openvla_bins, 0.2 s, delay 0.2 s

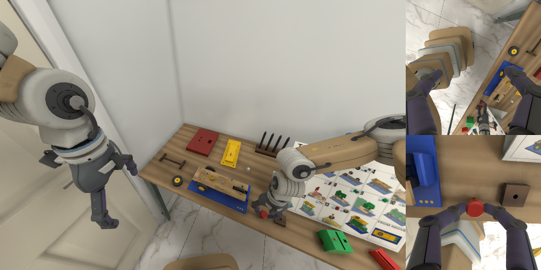R 246 321 551, 0 75 66, 92 25 -29, 23, tips 0 -17 145, 0 22 146. L -179 135 310, 0 75 66, -4 -66 75, 100, tips 0 59 146, 0 -58 146. Base. Head -7 41. Camera 1400, 0 -75 -66

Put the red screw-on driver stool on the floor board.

128 125 126 128 128 128 15 128 128 128 128 128 128 128 128 128 128 128 128 203 128 128 128 128 128 128 128 128 128 128 128
